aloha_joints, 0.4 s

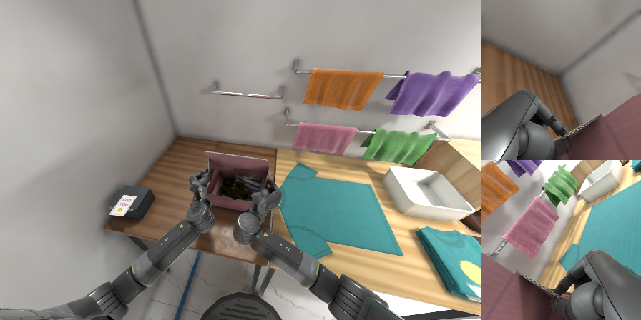R joints 27 7 -64 93 -51 -91 173, 512 -29 915, 96 23 -15, 21 -97 -14, 0, tips 14 39 125, 16 54 126, 7 45 63, -11 43 56, -22 42 51. L joints 8 23 -33 108 -48 -59 164, 532 206 921, 94 -32 -12, -30 -94 14, 0, tips 16 -38 124, 17 -52 126, 6 -45 63, -10 -43 56, -22 -41 51. Torso joints 329. Base. Head 8 42. Camera 81 13 1426, 72 10 -68, 14 -99 0
[0.145, 0.402, -0.568, 1.878, -0.831, -1.027, 2.857, 0.00, 0.016, -0.038, 0.124, 0.017, -0.052, 0.126, 0.006, -0.045, 0.063, -0.010, -0.043, 0.056, -0.022, -0.041, 0.051, 0.476, 0.118, -1.123, 1.626, -0.896, -1.589, 3.018, 0.00, 0.014, 0.039, 0.125, 0.016, 0.054, 0.126, 0.007, 0.045, 0.063, -0.011, 0.043, 0.056, -0.022, 0.042, 0.051, 0.329, 0.000, 0.000, 0.000, 0.140, 0.735]

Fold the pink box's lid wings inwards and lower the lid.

[0.109, 0.371, -0.526, 1.862, -0.858, -0.962, 2.839, 0.00, 0.018, -0.050, 0.120, 0.019, -0.041, 0.122, 0.006, -0.045, 0.063, -0.010, -0.043, 0.056, -0.022, -0.041, 0.051, 0.451, 0.121, -1.112, 1.618, -0.911, -1.546, 3.012, 0.00, 0.017, 0.050, 0.122, 0.019, 0.040, 0.121, 0.007, 0.045, 0.062, -0.010, 0.043, 0.056, -0.022, 0.042, 0.051, 0.328, 0.000, 0.000, 0.000, 0.141, 0.735]
